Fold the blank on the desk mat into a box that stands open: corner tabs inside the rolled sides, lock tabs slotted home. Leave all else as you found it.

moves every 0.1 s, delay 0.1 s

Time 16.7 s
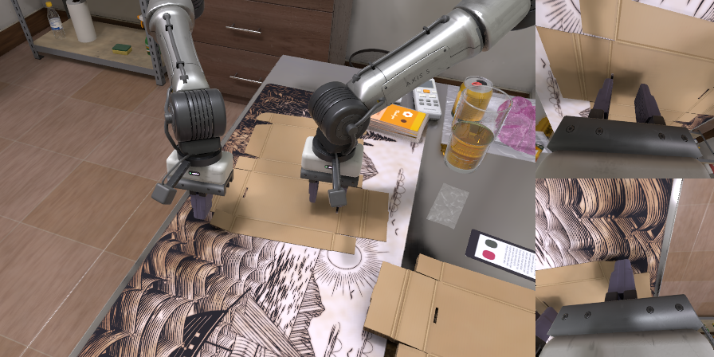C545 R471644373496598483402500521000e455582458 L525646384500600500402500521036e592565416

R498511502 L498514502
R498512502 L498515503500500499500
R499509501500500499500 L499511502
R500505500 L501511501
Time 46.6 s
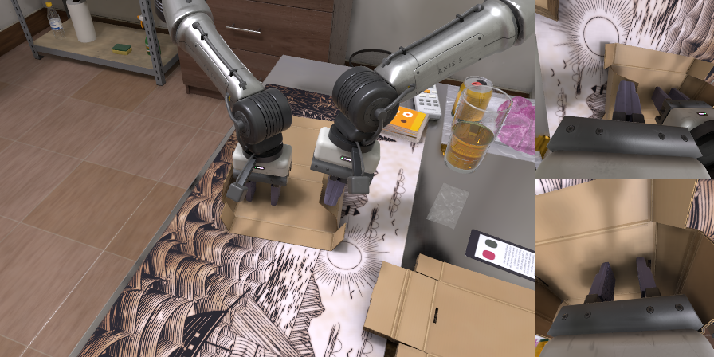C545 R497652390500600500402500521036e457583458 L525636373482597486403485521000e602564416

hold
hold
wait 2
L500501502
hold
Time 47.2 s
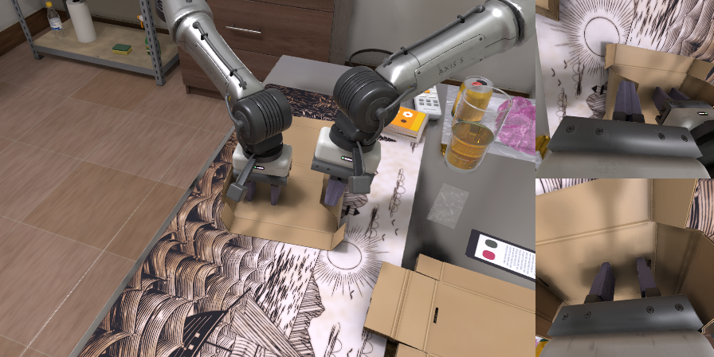C545 R497652390500600500402500521036e457583458 L525635373481597486403485521000e603564416

hold
L503492501499499495500
L505484499499496490510
L505483496502486491500
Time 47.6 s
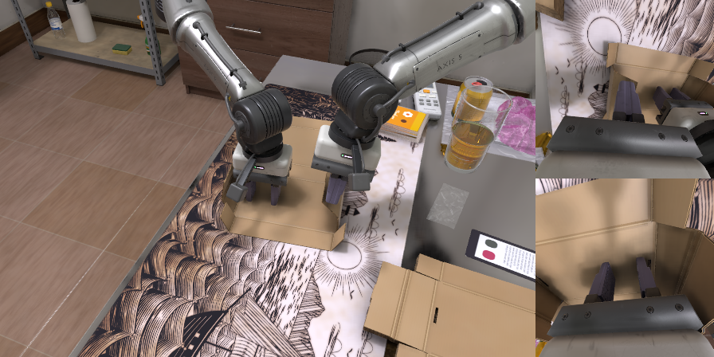C545 R497652390500600500402500521036e457583458 L526633373486598485403489520000e602563416

L504489495505474495518
L504494494507467498500e486497501
L503497494507465500518e487499501
L502500493507465501500e488502501
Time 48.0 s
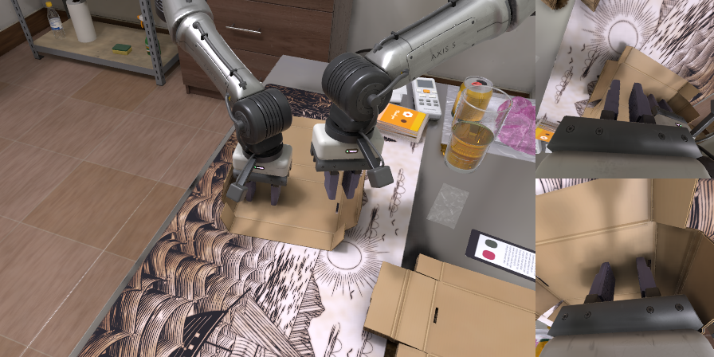C545 R497652390500600500402500521036e457583458 L528629371497599490402496482022e597560416

L503501493507465500510
L503502494506465499500
L502504494506464499510
L502505494506465499500
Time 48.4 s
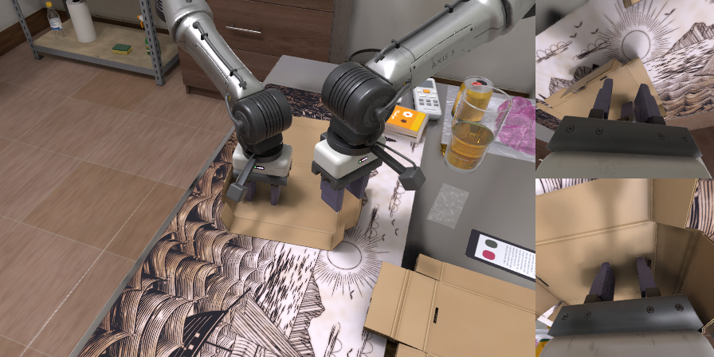C545 R497652390500600500402500521036e457583458 L529629368500600499423499436041e592561417

L502507493506464498509e484509503
L502512494506465497500e480512503
L501519495505467496500e478519504
L502526497503478497500e483522503
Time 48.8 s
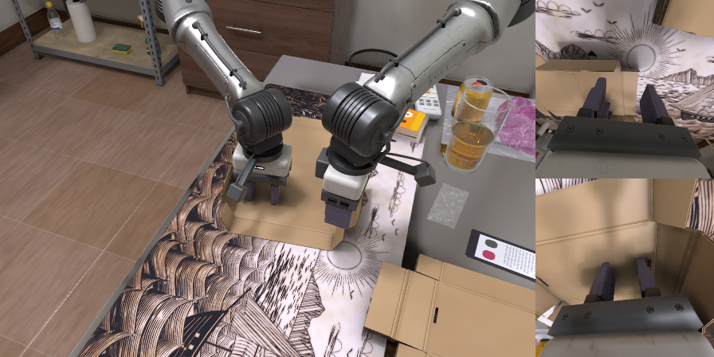C545 R497652390500600500402500521036e457583458 L529633364501600508465508407054e585566418

L501529500501491499500e489521503
L501525501500498499500e493517503
L500516501500500500500e494510502
L500509501
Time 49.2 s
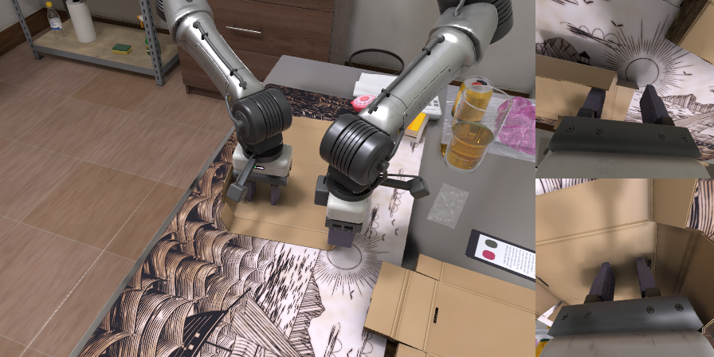C545 R497652390500600500402500521036e457583458 L530643364503599510479511403054e580574419

hold
hold
hold
L502502504
L503502507
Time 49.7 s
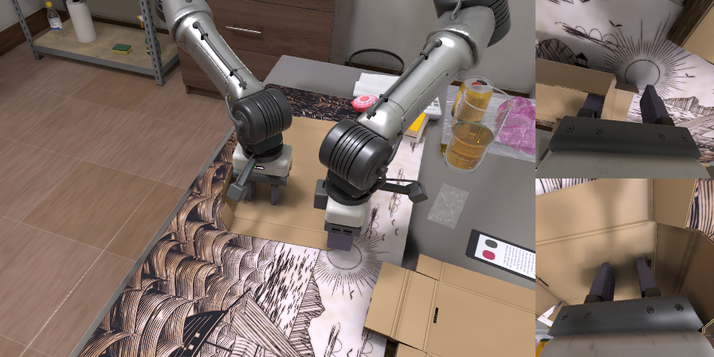C545 R497652390500600500402500521036e457583458 L530644364502599510479510403054e579575419

L504498510499500500500
L503493512498500500500
L504491513497500500500
L503493515496500501500
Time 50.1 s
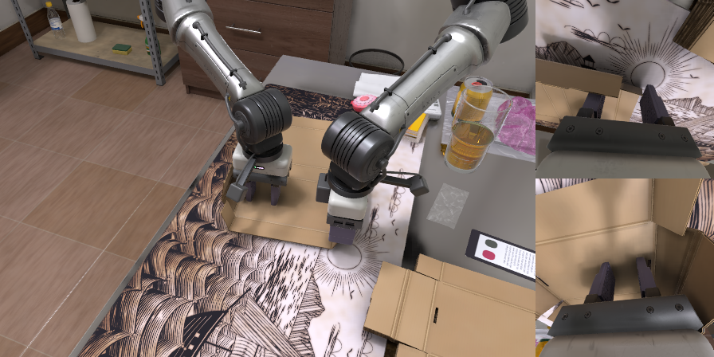C545 R497652390500600500402500521036e457583458 L531643367502600509479509403054e585572418

L502496517495500502500
L500498517495500502500
L498500517497500501500
L496502516499500500500
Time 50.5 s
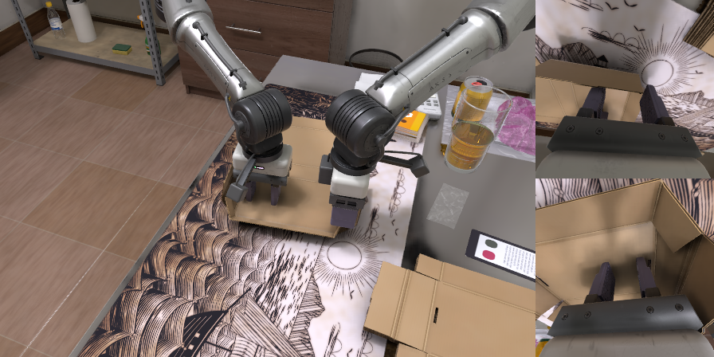C545 R497652390500600500402500521036e457583458 L531641373500600501479501402054e594565416

L497504516e499493500
L499506517e501495500
L502509516
L503510514
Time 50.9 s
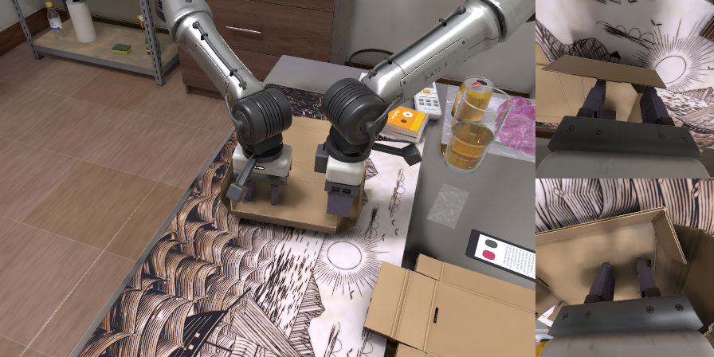C545 R497652390500600500402500521036e457583458 L530641379500600499479499402054e595562416

L503508509
hold
hold
hold
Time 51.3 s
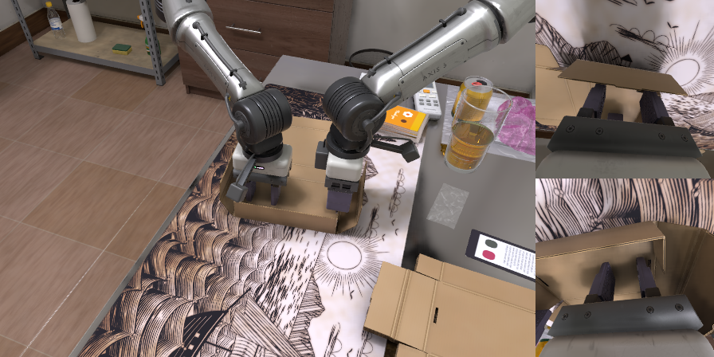C545 R497652390500600500402500521036e457583458 L531643382500600499479499402054e597562416

L502492500501500500505
L503482502500500500519
L506478511496500501500
L510482521492500502534e520470503
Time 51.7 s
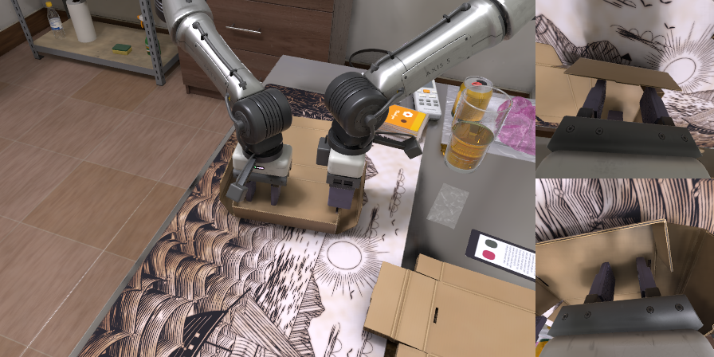C545 R497652390500600500402500521036e457583458 L531639382500600500479500402054e598560416

L513490529489500502500e520471504
L512499531489500502522e519483503
L509511526491500502500e513500500
L505519518494500502500e508512498
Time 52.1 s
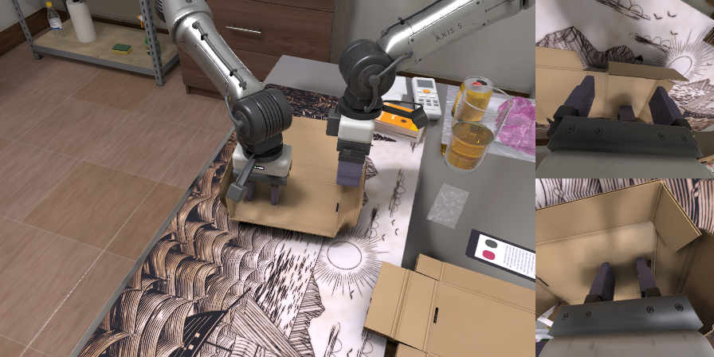C545 R497652390500600500402500521036e457583458 L536635392497599485479485403090e606550418

L503521509e503519497
L501516504e503516498
L501508501e502509499
Le501503500
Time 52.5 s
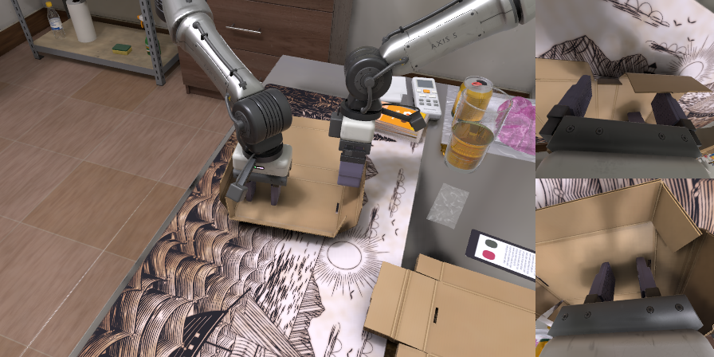C545 R497652390500600500402500521036e457583458 L537642397495598480479479404094e609555417

hold
L500501501
L500501500
L500501498
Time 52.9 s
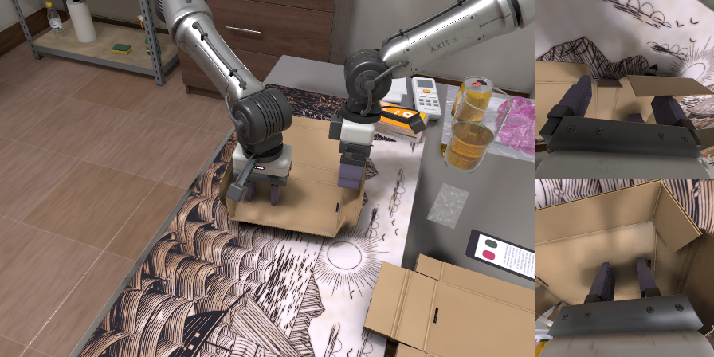C545 R497652390500600500402500521036e457583458 L537642397495598480479479404094e609556417

L499500494
L498495491
L497490488
L497490486499500500500
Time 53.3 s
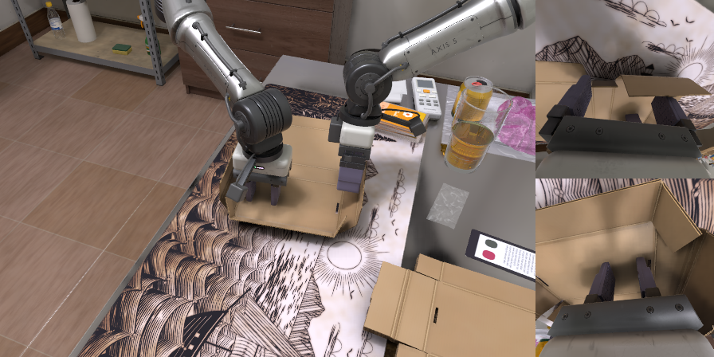C545 R497652390500600500402500521036e457583458 L537642394496598480479480404094e609556417

L497492487
L497496488499499500500
L496497487500498500500
L495500488500495500500
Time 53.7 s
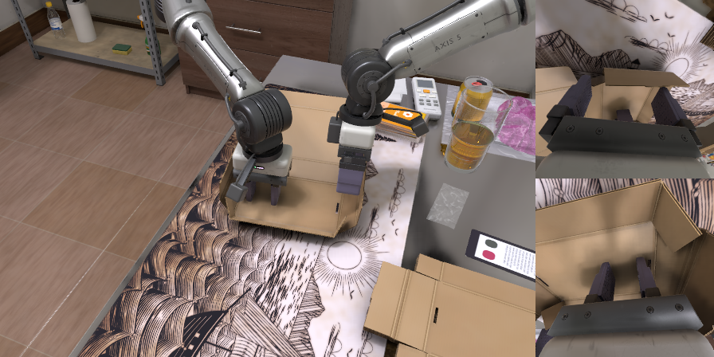C545 R497652390500600500402500521036e457583458 L535638389496598480480479404094e608555417

L494501489500492500500
L493503491499491500500
L494505491499491500500
L495507490500494500500
